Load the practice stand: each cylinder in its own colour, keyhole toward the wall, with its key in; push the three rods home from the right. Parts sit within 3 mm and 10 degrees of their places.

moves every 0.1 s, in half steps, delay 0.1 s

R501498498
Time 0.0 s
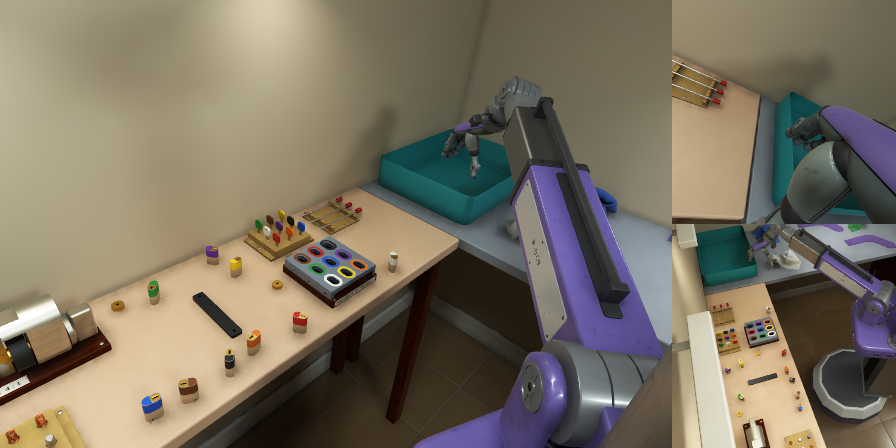C532 R587608502500600500461500592093t515490622i521603619m504605623r487605619l472601598e599564454

B501495500
B504484500
B508469500
B511457500
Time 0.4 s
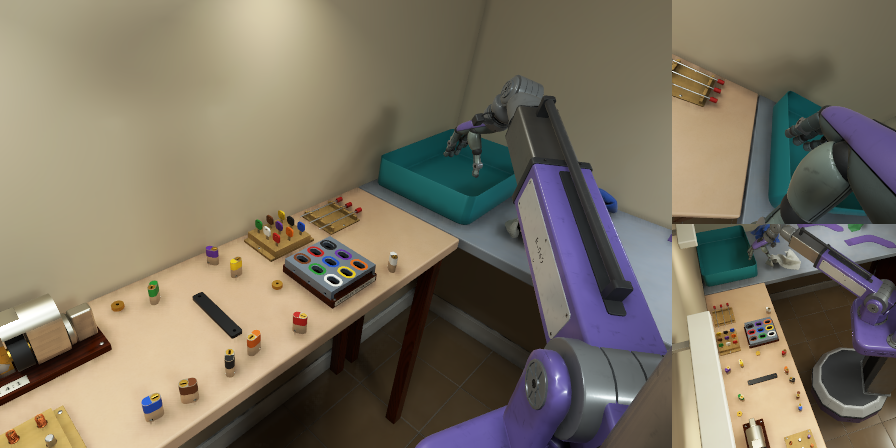C532 R592607506500600500461500592093t515490622i521603619m504605623r487605619l472601598e605564458

B513450500
B514448500
B512453500
B509464501
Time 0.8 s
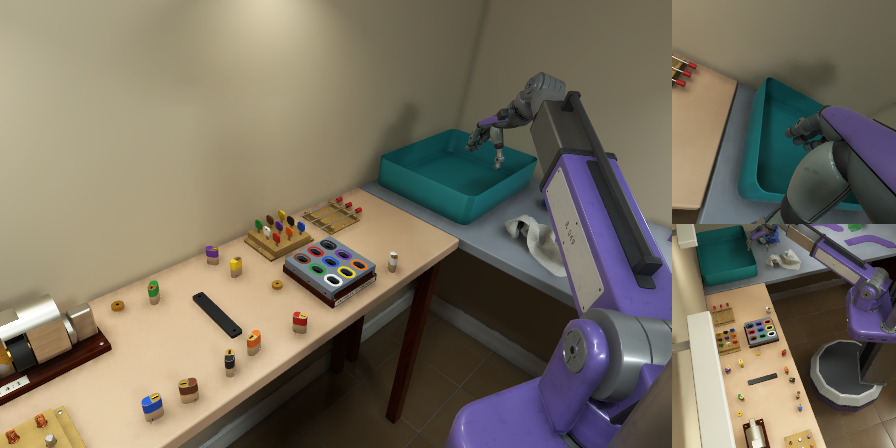C532 R611608520500600500461500592093t515490622i521603619m504605623r487605619l472601598e623564472

B505478501
hold
hold
hold
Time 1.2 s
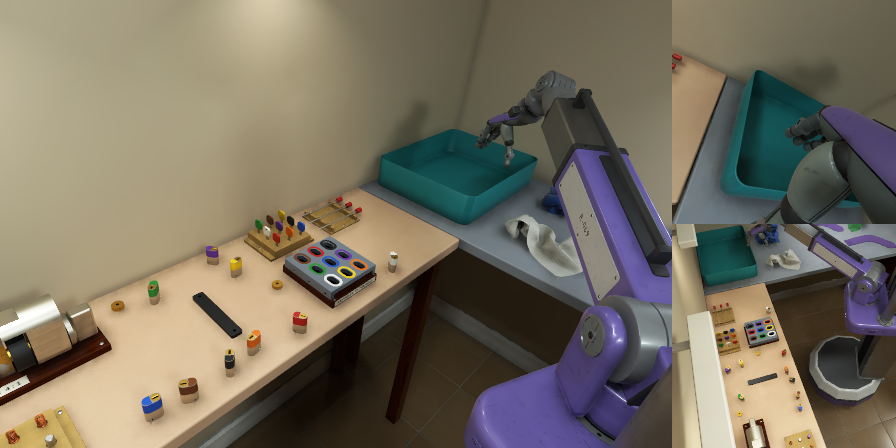C532 R615607523500600500461500592093t515490622i521603619m504605623r487605619l472601598e627564475

hold
hold
hold
hold
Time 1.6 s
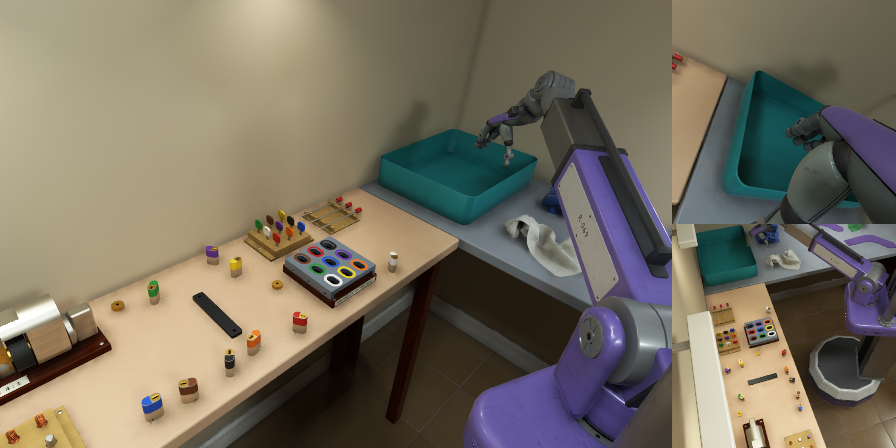C532 R615607523500600500461500592093t515490622i521603619m504605623r487605619l472601598e627564475

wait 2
Ri501500500m501500500r500487503l500496502
Ri502500500r500461499l501477507
Rm502500500r502436478l506450499
Ri502500500r503443462l509441480
Rr503465461l508454468
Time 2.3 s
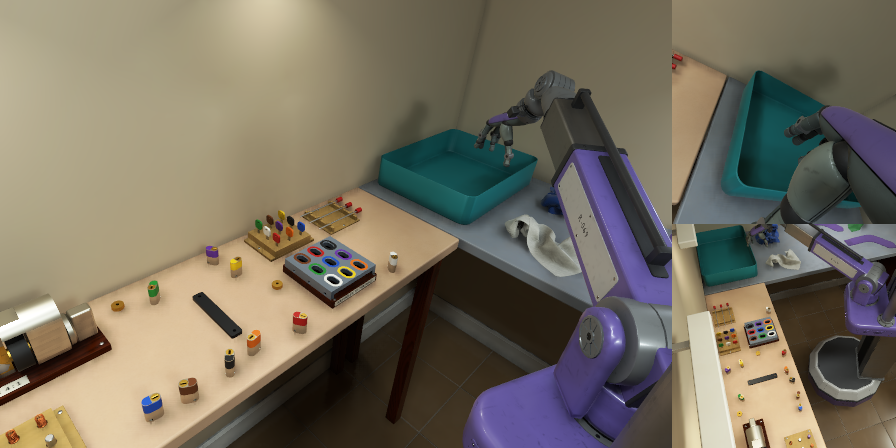C532 R615607523500600500461500592093t515490622i523603619m506605623r489544604l476555600e627564475

Rr502487475l505478474
Rr501496490l503493485
Rt500501500m500499500r501498496l502498493
R490506490500494500500t500505500i500496501m500496500
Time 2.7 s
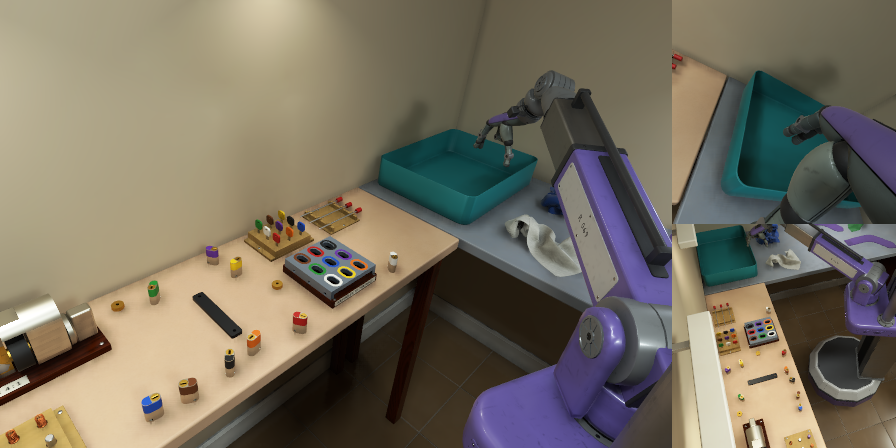C532 R615607523500600500461500592093t515490622i524603619m506605623r491532579l481532573e627564475

R477514479500486500500t500508500i500493502m500492500
R464524467501478498500t500510500i500491503m500490500
R454530459501472498500t500511500i500493502m500489500
R444538452501468498500t500511500i500493502m500489500
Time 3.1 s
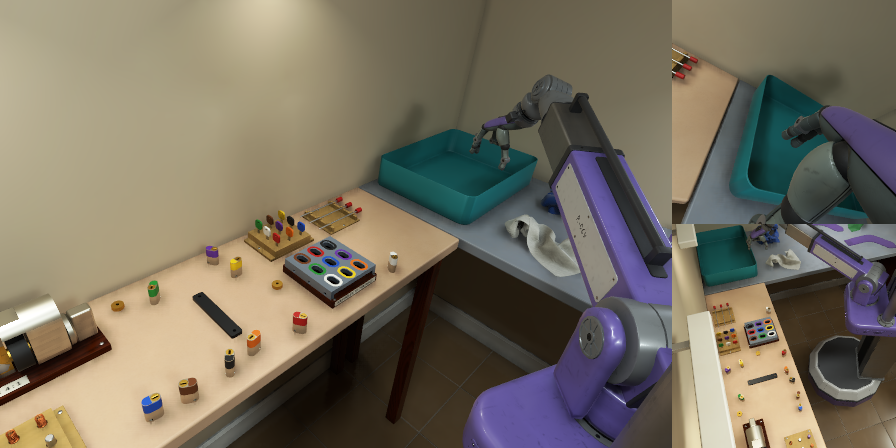C532 R610611519501600500451500587082t515499622i524596621m506596623r492531579l481532571e624568471

R440542447501464498500t500511500i500492501m500488500
R436546442501462498500t500510500i500490501m500488500
R434544441503460499500i500489500m500488500
R436546442502460501500t500506500i500489500m500489500
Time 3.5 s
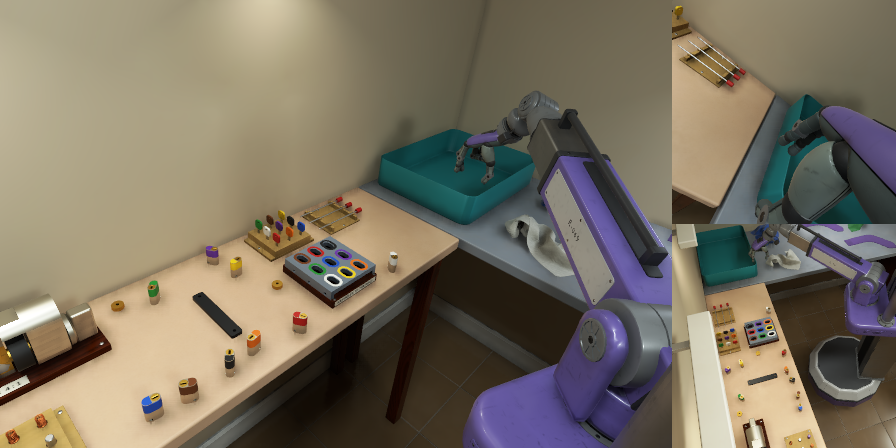C532 R597620508502600502431500572057t515512622i524585623m506582623r492531579l482532571e617576464

R434546441500460500500t500505500i500489500m500489500
R434546441500460500500t500505500i500489500m500495500
R434546441503460499500t500506500i500495500m500496500
R434546441503460499500t500507500i500496500
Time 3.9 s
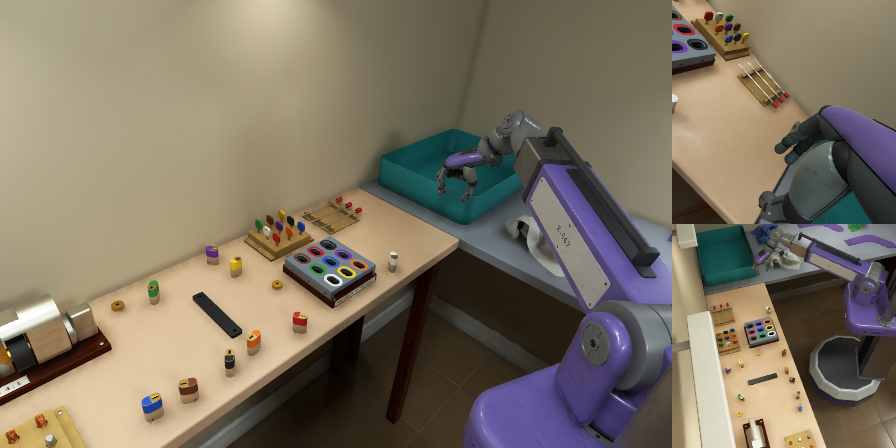C532 R583630497502600504413500550038t515518622i524572623m506571623r492531579l482532571e609584459

R434546441502460501500t500507500i500498500
R434546441500460500500t500504499i499494500m500496499r500500498l501500499
R437546441502460501500t500501500i500499500m500499500r500500499l501500500
R436544442502462501500t500501500
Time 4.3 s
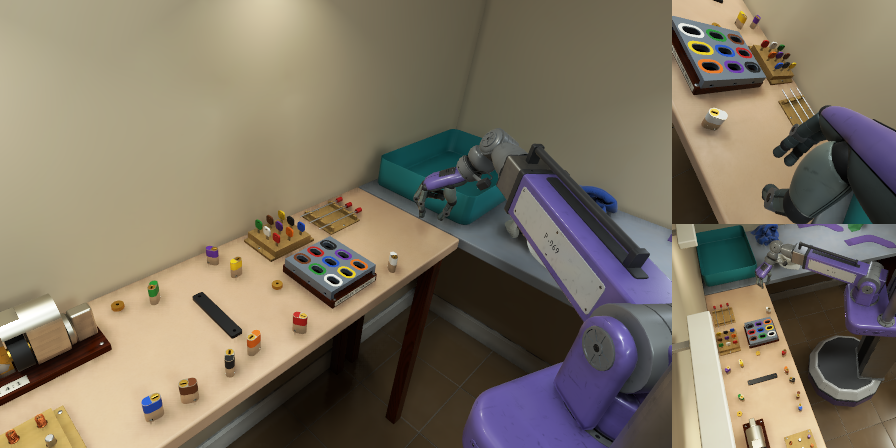C532 R570639485502600506403500524028t515525622i524568623m506568623r492531578l482532570e599592454

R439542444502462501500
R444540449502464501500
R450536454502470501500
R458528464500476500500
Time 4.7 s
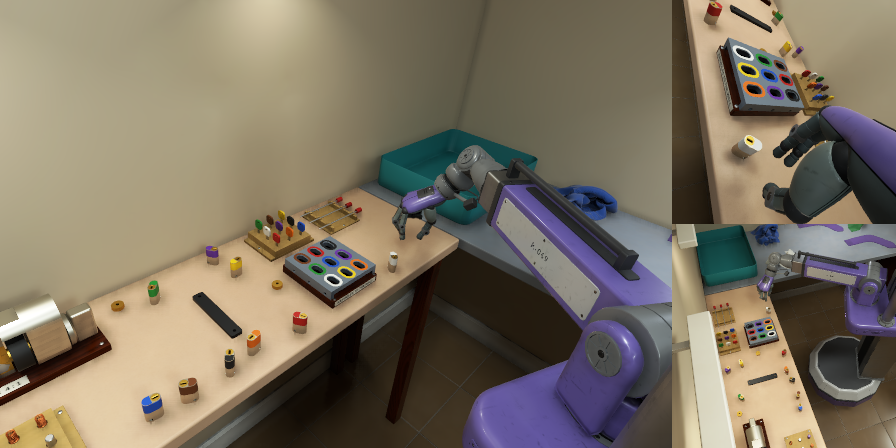C532 R557648475500600508400500498028t515525622i524569623m506568623r492531578l482532570e590599450

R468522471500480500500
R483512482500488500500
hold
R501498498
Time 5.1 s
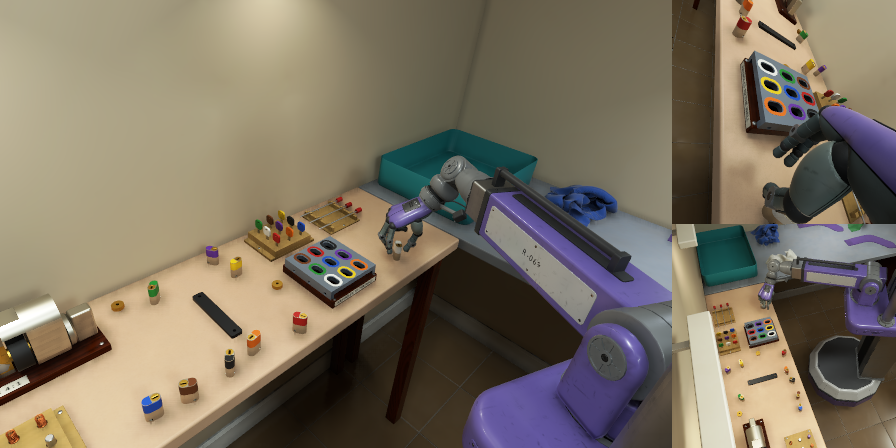C532 R551652469499600509401501487028t516526622i524569623m506568623r492531578l482532570e586601448

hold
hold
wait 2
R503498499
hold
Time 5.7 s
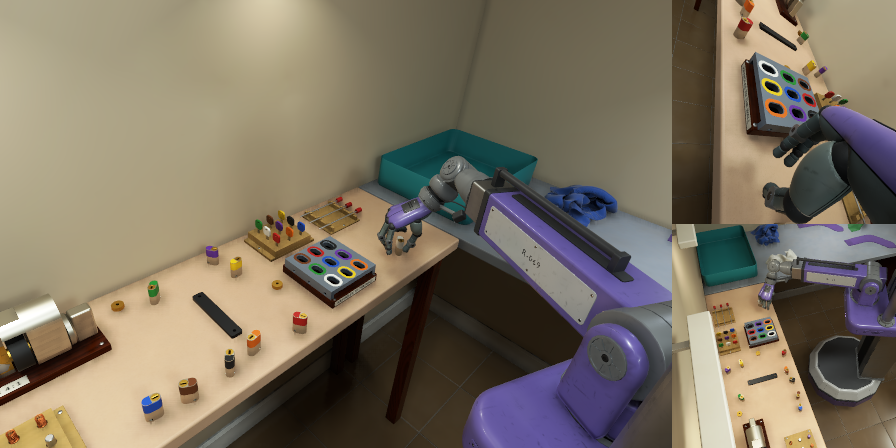C532 R552652469499600508401500487028t516526622i524569623m506568623r492531578l482532570e586601449

hold
R507498520500502500500
R514498542500506500500
R523498567502510501500
R527498576502514501500
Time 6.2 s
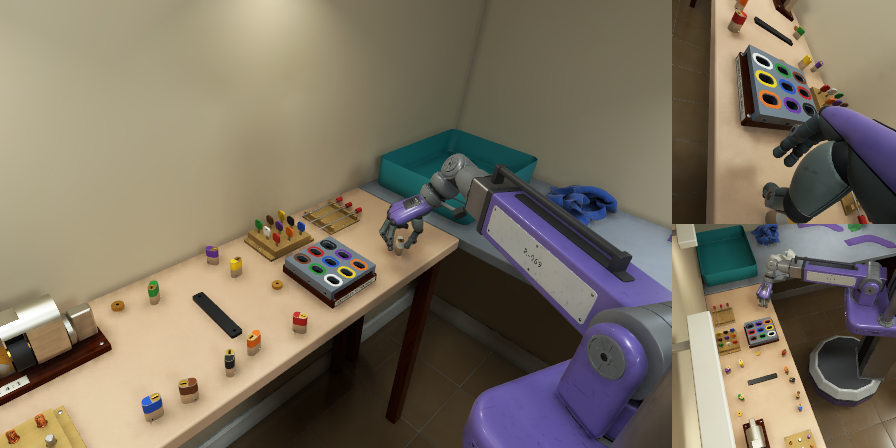C532 R554652477499600509400500490028t516526622i524569623m506568623r492531578l482532570e588601455

R524498570500512500500
R516498550500510500500
R509498525
R505498507
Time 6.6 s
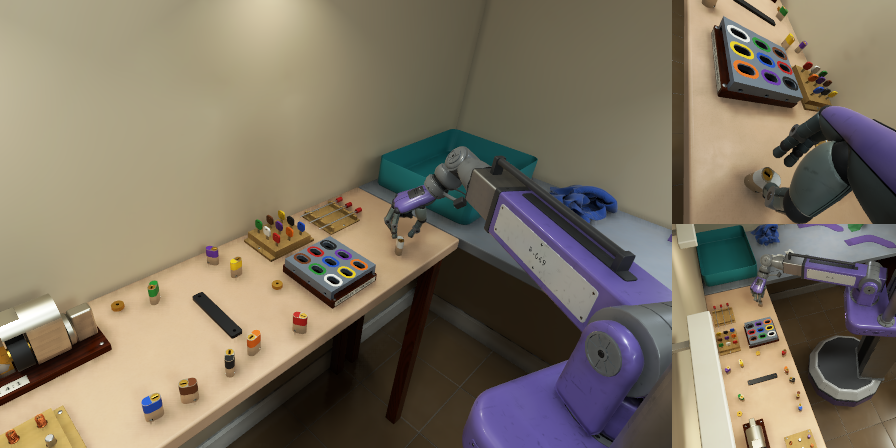C532 R557652488500600508400500497028t515526622i524569623m506568623r492531578l482532570e591601463

hold
hold
hold
R500516500500496500500t500502500i500498500m500498500
R501530503500494500500t500505500i500495500m500495500
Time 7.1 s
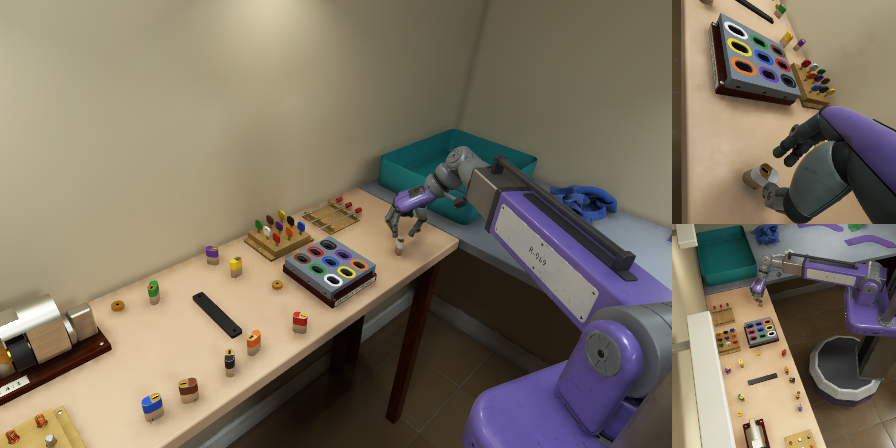C532 R557653488500600509400500497028t516526622i524569623m506568623r492531578l482532570e591602464

R502534501
R501526498t499505500i500495500m500495500
R501514498t499505500i500495499m500495500
Rt500505500i500495499m500495500
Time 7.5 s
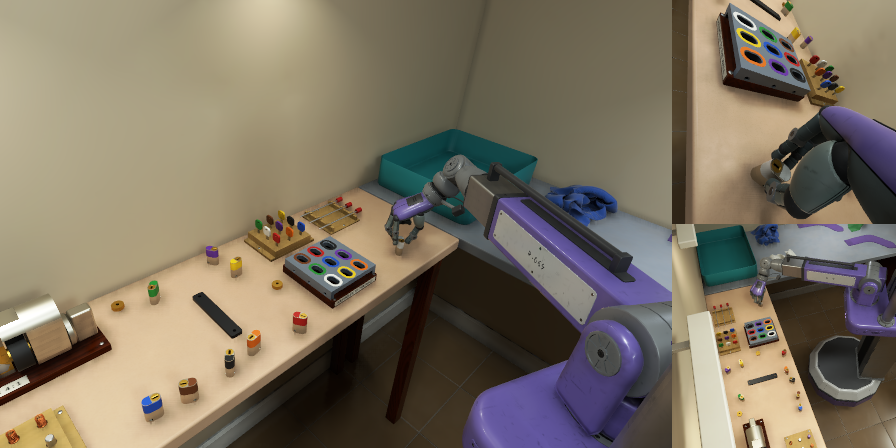C532 R557659488500600509400500495016t515532622i524563623m506562623r492531578l482532570e591607464

Rt500505500i500496499m500494500
Rt501504498i499500500m500498499
Rt501510496i499497500m500496498r500499497l501500498
Rt502516494i498495499m500493496r500499496l501499496
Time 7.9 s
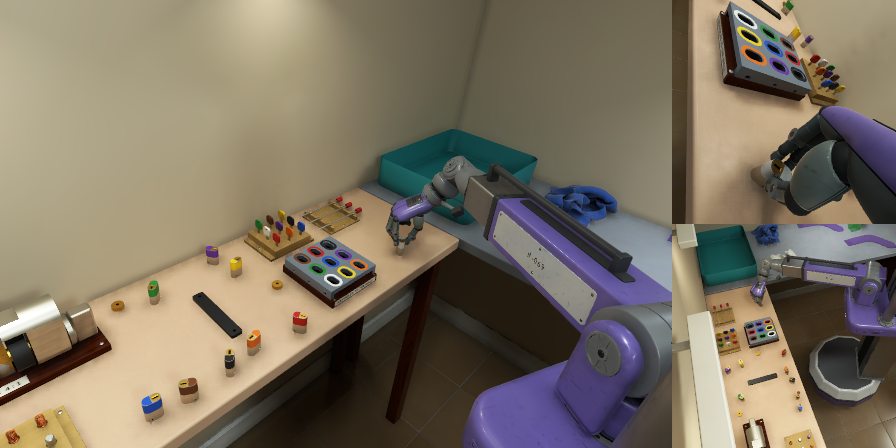C532 R557659488500600509400500495013t515533622i524562623m506561624r492531578l482532570e591607464

Rt501515494i499493498r500499496l502499496
Ri499491498m500491496r500499496l502499496
Ri499492498r500499496l502500496
R499484497500504500500r500499496l501499496
